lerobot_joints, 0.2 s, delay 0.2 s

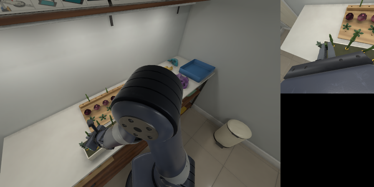R joints -62 26 123 1 -18 -1, 271 401 195, 36 67 -65, 88 -47 0, 8. Torso joints 548. Base. Camera 20 145 774, 69 -8 -72, -11 -99 0
{"j1.pos": -62.4, "j2.pos": 26.1, "j3.pos": 122.6, "j4.pos": 1.2, "j5.pos": -18.4, "j6.pos": -1.1, "grip.pos": 7, "t1.pos": 547.5, "forward.pos": 0.0, "left.pos": 0.0, "turn_left.pos": 0.0}

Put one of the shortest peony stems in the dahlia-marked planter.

{"j1.pos": -64.3, "j2.pos": 35.5, "j3.pos": 125.0, "j4.pos": 0.9, "j5.pos": -30.2, "j6.pos": -0.6, "grip.pos": 0, "t1.pos": 547.6, "forward.pos": 0.1, "left.pos": -0.1, "turn_left.pos": 0.0}
